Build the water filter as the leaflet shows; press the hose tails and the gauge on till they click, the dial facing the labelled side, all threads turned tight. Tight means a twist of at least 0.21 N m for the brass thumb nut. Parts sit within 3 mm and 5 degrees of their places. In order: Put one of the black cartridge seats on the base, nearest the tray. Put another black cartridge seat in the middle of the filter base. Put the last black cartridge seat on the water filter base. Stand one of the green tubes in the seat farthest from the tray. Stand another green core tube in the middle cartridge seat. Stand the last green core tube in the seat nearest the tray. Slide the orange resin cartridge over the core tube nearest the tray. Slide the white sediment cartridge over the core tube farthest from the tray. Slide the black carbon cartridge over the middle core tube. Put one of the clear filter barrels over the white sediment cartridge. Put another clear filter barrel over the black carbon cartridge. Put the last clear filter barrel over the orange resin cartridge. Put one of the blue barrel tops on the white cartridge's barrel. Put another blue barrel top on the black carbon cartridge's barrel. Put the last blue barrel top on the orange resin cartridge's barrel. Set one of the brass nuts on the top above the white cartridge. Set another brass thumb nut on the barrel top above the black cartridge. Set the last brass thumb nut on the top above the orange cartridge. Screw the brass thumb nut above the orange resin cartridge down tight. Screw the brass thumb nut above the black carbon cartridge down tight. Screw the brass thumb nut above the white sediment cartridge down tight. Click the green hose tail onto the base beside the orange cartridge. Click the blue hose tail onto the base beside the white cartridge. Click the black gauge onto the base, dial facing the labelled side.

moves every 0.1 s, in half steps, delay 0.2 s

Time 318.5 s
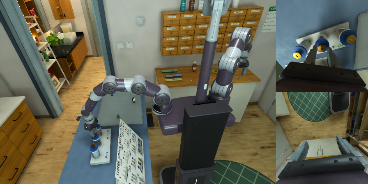C536 R678673525500600500401500490094e646582482 L402739452500600500540500592035e457628451

L504518499
hold
hold
L507500500
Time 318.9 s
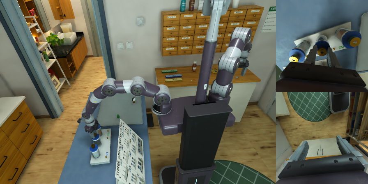C536 R678673525500600500401500490094e646582482 L402743452500600500540500592035e456632451

L506500501501500502495
hold
L504498499500500500495
hold
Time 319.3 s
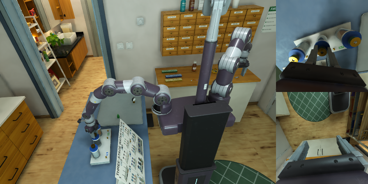C536 R678673525500600500401500490094e646582482 L402743452500600500540500592030e456632451

L506498498500508500500
L506498498500544500500
L506500498500582500495
L504500499500600500500
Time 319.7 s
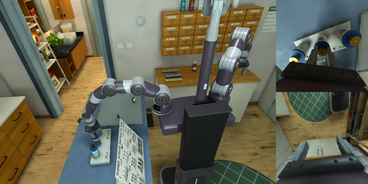C536 R678673525500600500401500490094e646582482 L402743452501600500552500585027e456632451

L504500499501604502500
L504500499501604502500
L504498499500604500500
L504498499500604500500
